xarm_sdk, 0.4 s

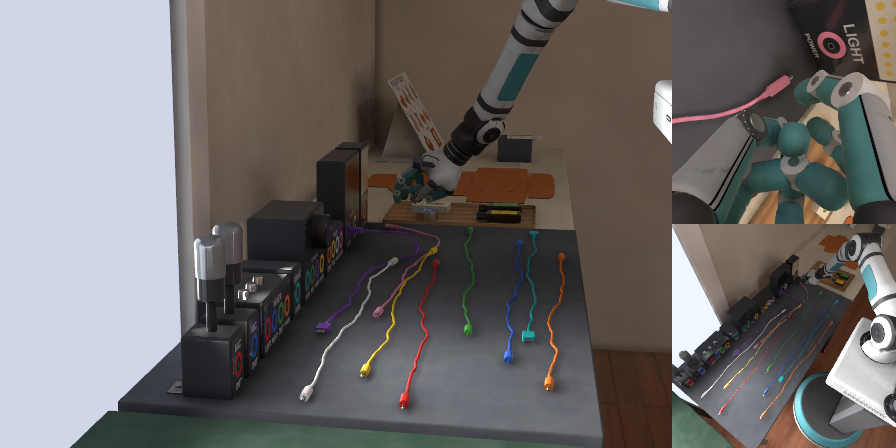R 634 -500 64, 64 -18 -74, -4 -98 21, 24, tips 0 13 126, 27 -9 147, 16 23 147, 15 -11 105, 22 8 80. Base. Camera 361 1780 519, 19 -96 -21, -98 -19 0
arm.set_servo_cartesian([633.8, -500.2, 64.2, 164.5, -39.4, 7.5])
arm.set_gripper_position(129)
arm.move_thumb(0.0, 13.0, 125.9)
arm.move_index(26.6, -9.2, 147.2)
arm.move_middle(16.3, 22.9, 147.0)
arm.move_ring(15.2, -11.2, 104.7)
arm.move_little(22.0, 7.7, 80.4)
base.move(0.0, 0.0, 0.0)

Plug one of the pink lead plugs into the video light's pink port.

arm.set_servo_cartesian([633.7, -500.3, 64.1, 164.6, -39.4, 7.5])
arm.set_gripper_position(106)
arm.move_thumb(0.0, -18.0, 140.8)
arm.move_index(24.9, -8.3, 147.2)
arm.move_middle(15.4, 21.2, 147.0)
arm.move_ring(7.4, -9.7, 122.5)
arm.move_little(19.7, 6.0, 93.3)
